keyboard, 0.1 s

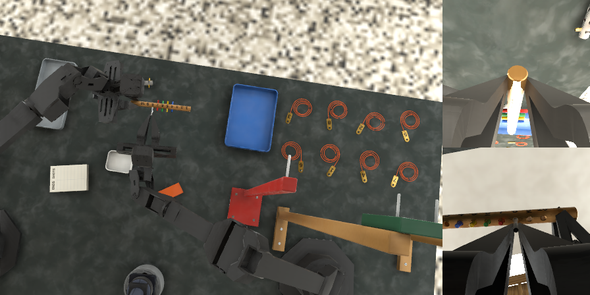R -185 854 216, 6 4 100, -99 -12 7, 4. L -226 847 255, 42 91 -1, 7 -2 100, 13. Camera 965, 0 99 16, 100 0 0

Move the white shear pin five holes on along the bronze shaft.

R> w2 x1 L> x5
